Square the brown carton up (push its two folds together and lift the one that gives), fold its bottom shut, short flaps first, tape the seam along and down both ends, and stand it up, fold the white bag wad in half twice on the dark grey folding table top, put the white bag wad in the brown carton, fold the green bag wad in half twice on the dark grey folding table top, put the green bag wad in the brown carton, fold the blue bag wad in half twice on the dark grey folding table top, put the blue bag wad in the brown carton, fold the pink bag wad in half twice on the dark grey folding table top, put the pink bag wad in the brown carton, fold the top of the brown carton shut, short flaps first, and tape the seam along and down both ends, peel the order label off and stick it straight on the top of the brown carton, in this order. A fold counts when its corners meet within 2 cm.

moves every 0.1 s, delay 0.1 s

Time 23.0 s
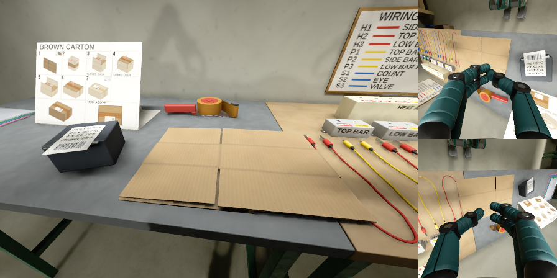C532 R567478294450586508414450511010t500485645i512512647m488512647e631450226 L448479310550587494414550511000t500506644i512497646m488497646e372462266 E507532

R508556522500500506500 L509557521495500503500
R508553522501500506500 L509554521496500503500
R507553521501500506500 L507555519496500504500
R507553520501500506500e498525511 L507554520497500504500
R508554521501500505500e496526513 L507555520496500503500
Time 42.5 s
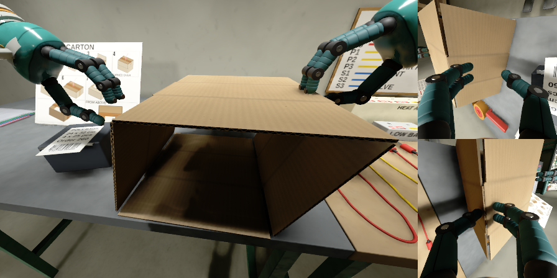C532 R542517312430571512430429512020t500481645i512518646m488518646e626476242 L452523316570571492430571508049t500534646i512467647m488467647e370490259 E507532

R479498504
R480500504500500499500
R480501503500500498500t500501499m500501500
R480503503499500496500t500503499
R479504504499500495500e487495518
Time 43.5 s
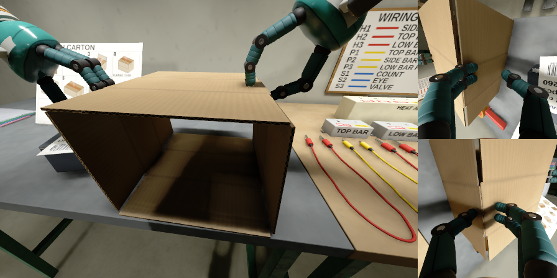C532 R520515316442581511420441513030t500472646i512519645m488519645e613472260 L450523317571570493430571508040t500534646i512478645m488476645e370490259 E507532

R469518504498500491500 Li500483503m500485503
R471522504497499492500 Li500477505m500480504
R501502503500500500500 L501501503500500500500i500471505m500474504
Li500466506m500469505
Li500470502m500474502
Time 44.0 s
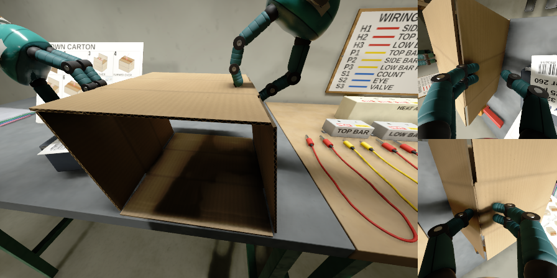C532 R517514317450586510415450516031t500470646i512518645m488518645e605468267 L447523318573568493432573506045t500534646i512472646m488470646e369490257 E507532

Lm500481501
Li500479500
Li500482500
Lm500487500
R495506499500499502500 L505497500m500488500
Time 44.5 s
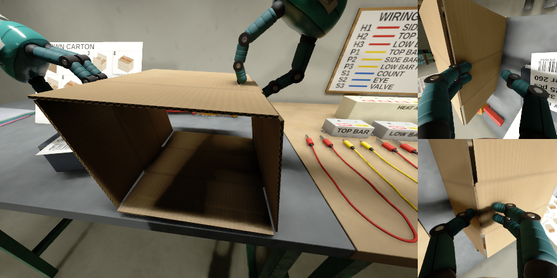C532 R517514318450586511415449515031t500469647i512517644m488517645e607468266 L446522318572569493431572508052t500534646i512465647m488464647e368489257 E507532

R498507499500498505500t500512498i500502502m500502501 L492491500i500484500
R502507499500498508500t500508498i500505502m500505501 L479486500i500486500m500490500
R506507500500498508500t500503499i500504501m500505501 L471484500i500491500m500496500
R506505500501499507500 L467486499i500498500m500508500
R500504501501500502500 L463491498i500512500m500512500
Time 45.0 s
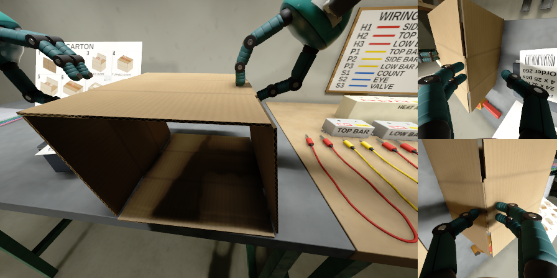C532 R518516317441580509421440513029t500476645i512523646m488522647e609472263 L437516318572570494431572508064t500534646i512451647m488454647e366485254 E507532

R494504501500500498500m500501500 L460496496499501500500i500515499m500511499
R489505502499500495500 L459498495499502500500i500513499
R488505502499500494500 L460499495e495489491
R487506503498500494500 L460499496500502500500m500502500e496489492
R487508503498500493500 L460499495
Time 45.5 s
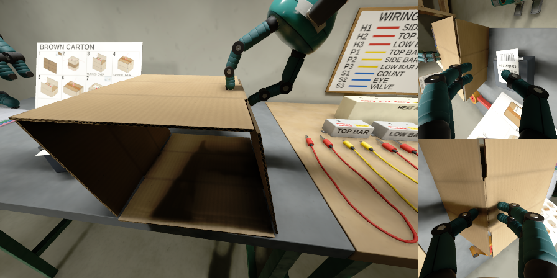C532 R514518318445583509418444513033t500475645i512525647m488525647e606473266 L415514316571569492431572509050t500534646i512466647m488466646e362480248 E507532

R486510503499500493500 L460500495499502501500
R488510502499500493500m500497499 L465498496
R493510502499501493500i500496499m500496499 L481499498500501500500
R497510501499501493500i500494499m500494499
R499510500499500493500i500493499m500494499
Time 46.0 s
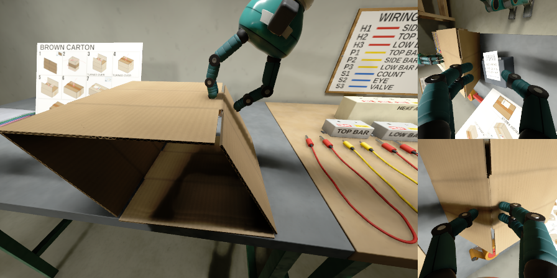C532 R508522319455589507412455514035t500475645i512527647m488527647e597471272 L399514314571569490431572511050t500534646i512467647m488467646e361477246 E507532

R499508501499500493500m500495499
R500509501499500494500 L500500500
R500509500499500494500i500499500m500499500
R501509500499500494500
R501508500499500495500
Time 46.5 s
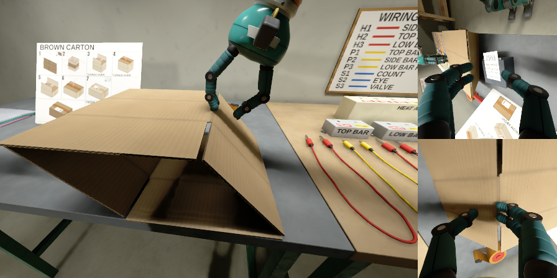C532 R508526319466594505407465515031t500475645i512523646m488523646e592470275 L399514314571570490431572511050t500534646i512467647m488467646e361477246 E507532

R501506500
Ri500499500
Ri500499500m500499500
Ri500500501m500499500
Ri500501500m500500501
Rm500500501
Rm500499500
Rm500499500
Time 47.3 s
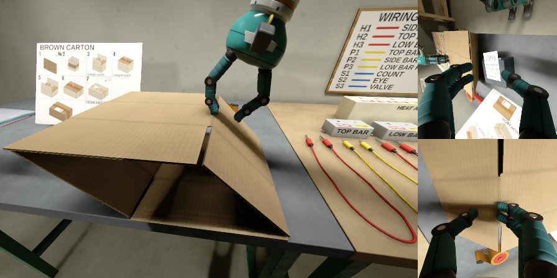C532 R508528319468595505406468515032t500475645i512524646m488524647e590470276 L399514314571570490431572511050t500534646i512467647m488467646e361477246 E507532

hold
hold
hold
hold
Rm500500499
hold
hold
Rm500499500
Ri500500501
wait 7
Rm500499501
hold
hold
Rm500499500
hold
hold
hold
R500502499
Ri500501500
hold
hold
hold
Rm500498499e500496501
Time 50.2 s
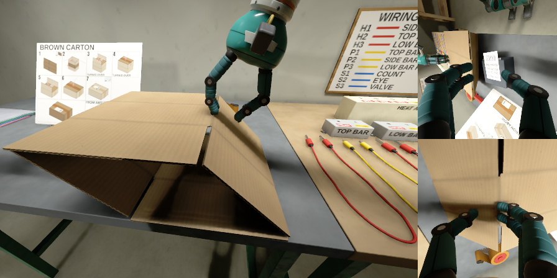C532 R508528319468595505406468515032t500475645i512524647m488524647e590470276 L399514314571570490431572511050t500534646i512467647m488467646e361477246 E507532

R501501499
R509495497500499503500
R520487494501498509500t500498500i500502500m500500499
R529481493502498513500t500491500i500509500m500508500
R532481492502498514500m500510500
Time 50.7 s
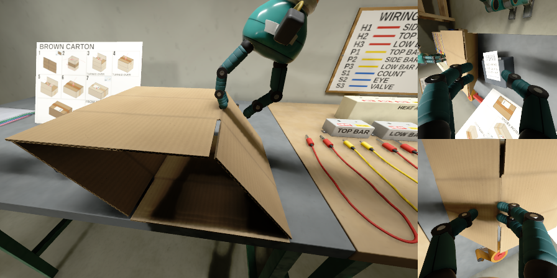C532 R514524318460592505409460513034t500474645i512526647m488524646e597469273 L399513314571570490431572511050t500534646i512467647m488467646e361477246 E507532

R533484493501499514500i500506500m500508500
R535488494501500513500m500503500
R537491494501500512500
R537491493501499511500
R535492491501499509500e524500469
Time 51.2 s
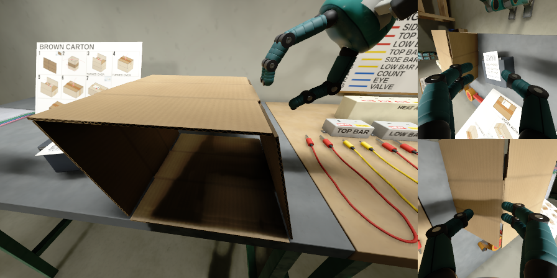C532 R533516314439579508421439511050t500466645i512533647m488533646e617472255 L399513314571570490431572511050t500534646i512467647m488467646e361477246 E507532

R533493490501500507500e520496470
R531493489501500506500
R531492489500500506500
R522496492
R509498497500500501500
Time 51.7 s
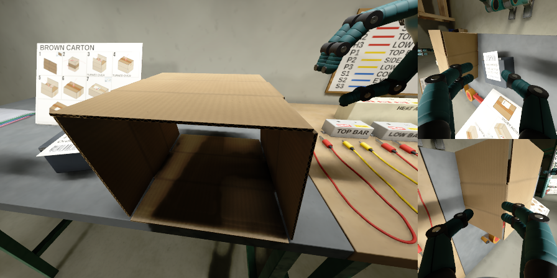C532 R550512308430571509430429510050t500466645i512533647m488533646e628472239 L399514314571570490431572511050t500534646i512467647m488467646e361477246 E507532

R501500500
hold
hold
hold
hold
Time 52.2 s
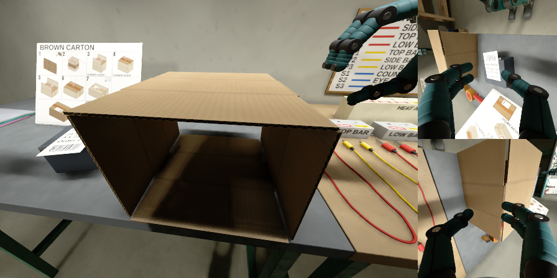C532 R551512308430571509430429509050t500466645i512533647m488533646e629471237 L399514314571570490431572511050t500534646i512467647m488467646e361477246 E507532

hold
hold
hold
hold
hold
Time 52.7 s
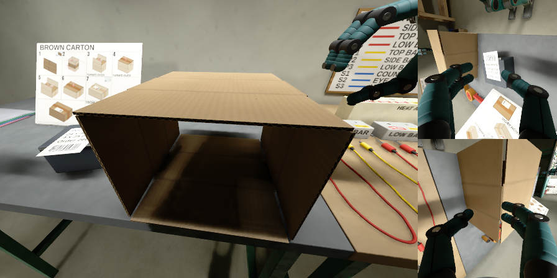C532 R551512308430571509430429509050t500466645i512533647m488533646e629471237 L399514314571570490431572511050t500534646i512467647m488467646e361477246 E507532

hold
hold
hold
hold
hold
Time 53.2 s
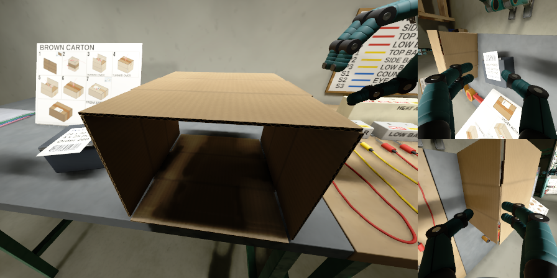C532 R551512308430571509430429509050t500466645i512533647m488533646e629471237 L399514314571570490431572511050t500534646i512467647m488467646e361477246 E507532

R497511501503499511500t500496500i500504500m500504500 L524501506500501491500t500504500i500496500m500496500
R493522503507498521500t500495500i500505500m500505500 L549502511501501483500t500505500i500495500m500495500
R493527505509498525500 L559503513502501479500i500496500e510533512
R493525505510498525500 L558501513502501479500e513533512
R493526504509498525500 L556505512501501479500e518538514
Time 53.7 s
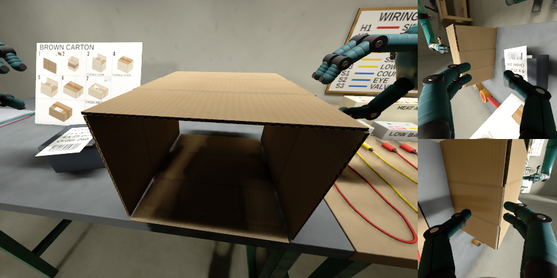C532 R548519309412546513453412499058t500462645i512537647m488537646e629483233 L419514318586551489451586513058t500538646i512463647m488463646e364487249 E507532

R492525505509498526500 L554507511502501479500e521540513
R492526505509498526500e469568494 L547513509502501481500e523538511
R492525504509499523500e461566495 L539518508501501483500e524535509
R495515501505500514500e472539497 L532522506501501485500
R498505500502500505500e490513499 L529525506501501486500
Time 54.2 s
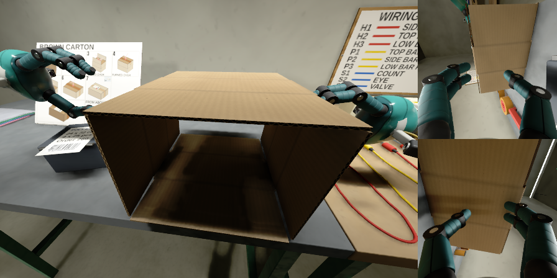C532 R543532312401501515496402483059t500461645i512537647m488538646e615517230 L445519323598518487484598515059t500539646i512462647m488463646e375507256 E507532

R499500500 L529527505501501487500
L528527504501500488500
L517515503501500492500
L505505501
hold
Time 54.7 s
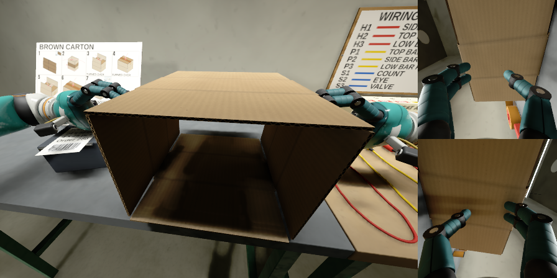C532 R543532312401499515498402482059t500461645i512537647m488538646e613520230 L457529325599498486504599516059t500539646i512462647m488463646e390521260 E507532

hold
hold
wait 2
L499500501
hold
hold
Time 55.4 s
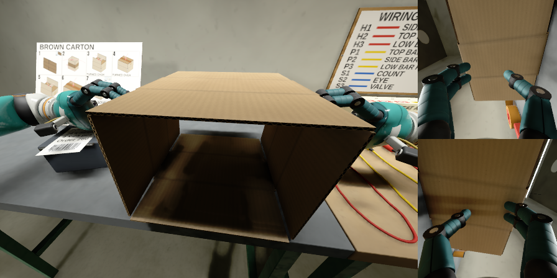C532 R543532312401500515498402482059t500461645i512537647m488538646e613520230 L457530326599499486504599516059t500539646i512462647m488463646e390521260 E507532

hold
R511500499e500501498 L510500498
R520500498e500502496 L519500497
R515500498e499502497 L515500498
R505500499e499502499 L506500499
hold
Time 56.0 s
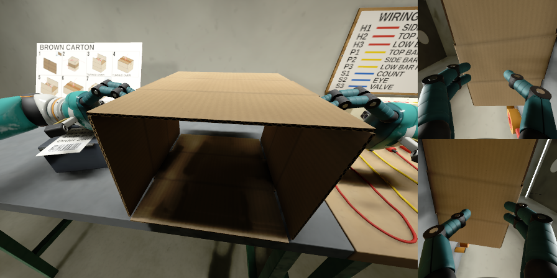C532 R548532311401500515498402482059t500461645i512537647m488538646e613521228 L462530325599498486504599517059t500539646i512462647m488463646e391522260 E507532

L499501500
hold
hold
R490500501 L510500499
R481500502 L519500497
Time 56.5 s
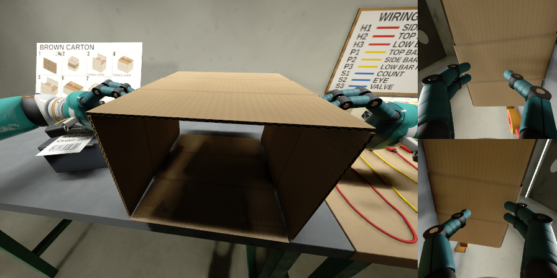C532 R549532311401500515498402482059t500461645i512537647m488538646e613521228 L462530325599499486504599516059t500539646i512462647m488463646e391522260 E507532

R482500502 L518500497
R490500502 L510501499
R493500502 L507500499
R493501501 L507500499t500501500
hold
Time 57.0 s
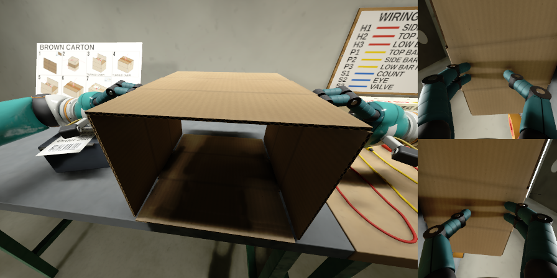C532 R542532312401500515498402482059t500461645i512538646m488538646e610523230 L469530324599499486504599516059t500538645i512463646m488463646e393524259 E507532

L506500499
Rt500499500m500500501 Li500499501
Lm500499500
R494499500 L506499499
R492493500 L508493499
R490486500499499499500 L510486499499500500500t500502500m500498501
R490481502496499500500i500500501m500501501 L512480500496500501500m500498501
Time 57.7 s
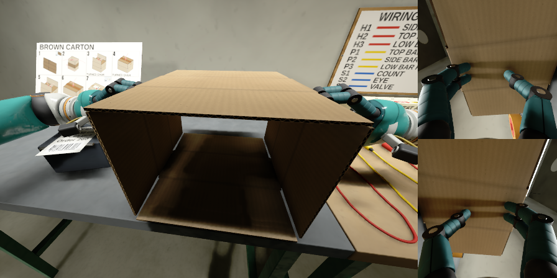C532 R542530312401499515498402482059t500461645i512537646m488537646e611523230 L469528324599498486504599516059t500539645i512463646m488463646e393524259 E507532

R491478503492499501500i500501501 L513478501492500502500t500501501i500498502
R492476505487499501500t500500501 L514476503487500502500
R492474506483499502500m500503502 L515476504483500502500i500497502m500497501
R493476507481499502500t500501501i500502502 L516477505482500503500
R493478507481499502500 L516479504482500503500i500497502m500497501
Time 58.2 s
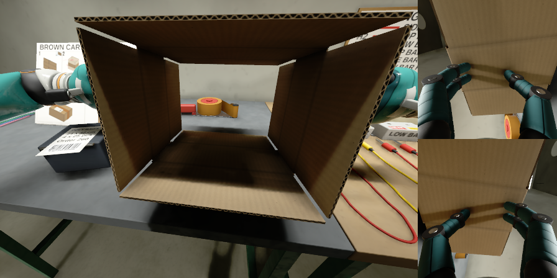C532 R544518315401499515501400504059t500460645i512537646m488536646e614517232 L471516326599498487501600494059t500539645i512463646m488463646e390520262 E507532

R492482507481499502500 L516482504481500503500m500496501
R492485507481499502500i500502501m500504501 L516485504481500503500
R493487507481499503500i500502501 L517488504481500503500i500497502
R493490506481499503500i500503501 L516490504481500503500i500497502m500496501
R493491506481498502500m500504501 L516492503481500503500i500497502
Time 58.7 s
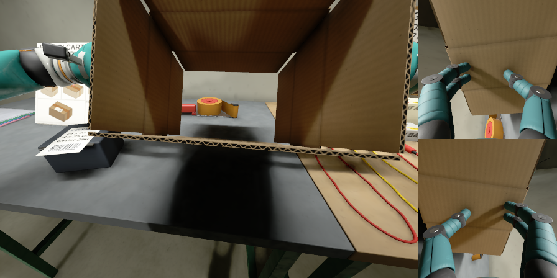C532 R546511319401499515506407535059t500461646i512537647m488537647e617511236 L473509330599499488496593463059t500538646i512462646m488462647e389514266 E507532

R493493506481498502500m500504501 L516493503482500503500
R493495506481499502500m500504501 L516496503482500503500i500497502
R492497505481499502500 L516498503481500503500t500503501
R492498505481499503500 L515498502481500503500
R491498504481499503500 L514499501481500503500m500498500
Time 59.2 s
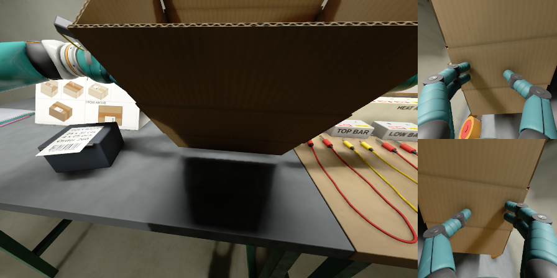C532 R549508322401499515510427568059t500462646i512538647m488538647e617506239 L475506333599500489492572431059t500538646i512462647m488461647e390510270 E507532

R490498503481499502500 L514500501481501502500
R489498502481499502500m500504500 L513499500481501502500t500503500i500496501m500500499
R489499502482499503500 L513499499482500503500t500503500m500502499
R488499502483499503500t500498500 L512500498483500503500
R488499501484499502500i500501501m500503500 L511499498484501502500m500502500
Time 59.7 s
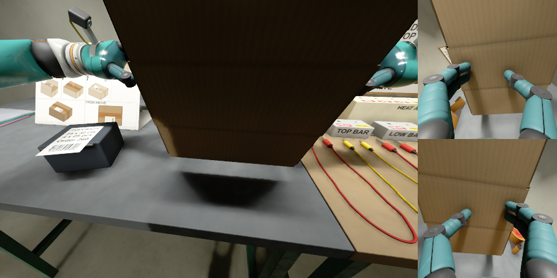C532 R550508324401499515513455589060t500462645i512539647m488539647e618504241 L476506334599501489490543411060t500539645i512463647m488461646e390508272 E507532

R488498500484499502500 L511499498485501502500t500503501i500495501
R488499500485499502500m500502500 L512499498485501502500
R488499500486499502500t500498501i500501501m500501500 L512499497486500502500
R488499500491499501500 L512499497492500501500
Ri500501501m500500501 L512500497497501500500i500494501
